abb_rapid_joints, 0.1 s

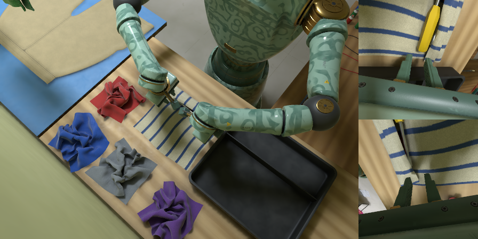R joints 94 13 -87 77 135 -116 14, 501 -30 47, -29 2 -96, 96 0 -29, 26. L joints 101 33 -98 89 137 -111 1, 503 167 46, -29 1 -96, -96 1 29, 25. Torso joints 215. Base. Camera 856 304 933, -32 -26 -91, -65 76 1
T_ROB_R: MoveAbsJ [93.9,12.6,-87.2,77.4,135.0,-116.4,14.1], vmax, fine, tool0;
T_ROB_R: g_MoveTo 25.7;
T_ROB_L: MoveAbsJ [101.0,32.7,-97.7,89.2,137.2,-110.6,1.0], vmax, fine, tool0;
T_ROB_L: g_MoveTo 25.3;
Set_torso [214.6];
Set_base [0.0,0.0,0.0];

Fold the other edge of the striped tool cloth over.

T_ROB_R: MoveAbsJ [93.9,13.2,-86.4,79.7,127.6,-113.5,14.4], vmax, fine, tool0;
T_ROB_L: MoveAbsJ [100.6,33.6,-96.0,91.2,129.8,-107.4,0.9], vmax, fine, tool0;
Set_base [0.1,0.0,0.0];
